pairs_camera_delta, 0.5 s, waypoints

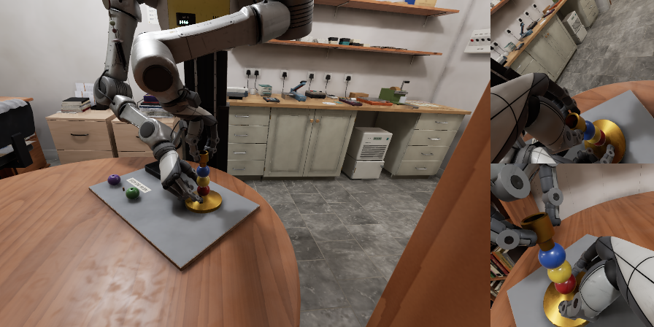R -124 82 623, 71 66 27, -8 45 -89, 27, tips 13 20 134, 17 79 136, 7 47 79, -11 44 70. L -110 -23 573, -6 90 43, -50 35 -80, 22, tips 15 -31 134, 25 -69 135, 7 -69 134, -11 -47 60. Base. Camera 392, 6 -90 -43

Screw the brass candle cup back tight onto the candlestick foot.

R: position x=-1 y=+5 z=+3 rotation rx=+0.0 ry=-0.1 rz=+0.6 grip=-2 thumb thumb_x=+0 thumb_y=+3 thumb_z=+0 index index_x=-1 index_y=-1 index_z=+0 middle middle_x=+0 middle_y=+0 middle_z=+0 ring ring_x=+0 ring_y=-1 ring_z=-1 | L: position x=-1 y=-1 z=+0 rotation rx=-2.4 ry=+34.6 rz=+16.1 grip=-14 thumb thumb_x=+0 thumb_y=-15 thumb_z=-4 index index_x=-1 index_y=+7 index_z=-2 middle middle_x=-1 middle_y=+4 middle_z=-2 ring ring_x=+0 ring_y=+0 ring_z=+0 | base forward=+0 left=+0 turn_left=+0.0
